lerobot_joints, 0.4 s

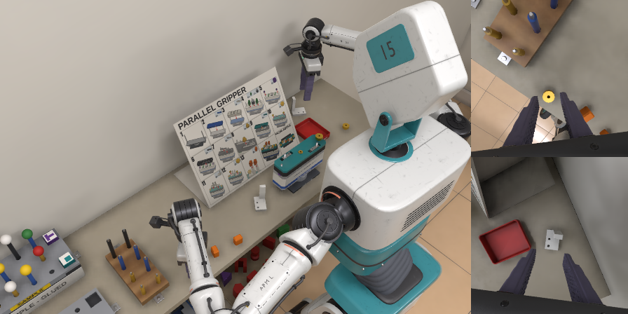R joints 96 31 -96 60 -84 91 -32, 595 -257 956, -1 1 -100, 87 -49 -1, 51. L joints 121 108 -121 127 82 -94 71, 276 450 897, 0 0 -100, 76 -65 1, 41. Torso joints 359. Base. Camera -320 746 2070, 54 -40 -74, -60 -80 0
{"right_j1.pos": 96.0, "right_j2.pos": 31.2, "right_j3.pos": -95.7, "right_j4.pos": 59.9, "right_j5.pos": -83.6, "right_j6.pos": 90.6, "right_j7.pos": -32.0, "right_grip.pos": 40, "left_j1.pos": 121.3, "left_j2.pos": 107.8, "left_j3.pos": -121.2, "left_j4.pos": 127.0, "left_j5.pos": 82.2, "left_j6.pos": -94.3, "left_j7.pos": 71.0, "left_grip.pos": 32, "t1.pos": 359.2, "forward.pos": 0.0, "left.pos": 0.0, "turn_left.pos": 0.0}

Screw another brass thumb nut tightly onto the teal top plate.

{"right_j1.pos": 94.9, "right_j2.pos": 30.6, "right_j3.pos": -96.1, "right_j4.pos": 59.1, "right_j5.pos": -84.4, "right_j6.pos": 89.3, "right_j7.pos": -33.2, "right_grip.pos": 40, "left_j1.pos": 121.3, "left_j2.pos": 107.7, "left_j3.pos": -121.2, "left_j4.pos": 127.0, "left_j5.pos": 82.2, "left_j6.pos": -94.3, "left_j7.pos": 71.0, "left_grip.pos": 32, "t1.pos": 359.2, "forward.pos": -0.1, "left.pos": 0.0, "turn_left.pos": 0.0}
